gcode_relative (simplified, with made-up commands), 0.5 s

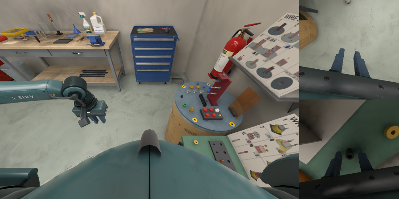R 43 -747 20, 2 -1 -100, 85 -53 2, 36. L 346 237 222, 1 0 -100, -7 100 0, 24. Base. Head 0 49. Camera 107 0 647, 66 0 -75, 0 -100 0

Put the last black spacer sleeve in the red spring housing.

T1 G91 G1 X0.0 Y0.0 Z0.0 A0.0 B0.0 C0.0 S0.4
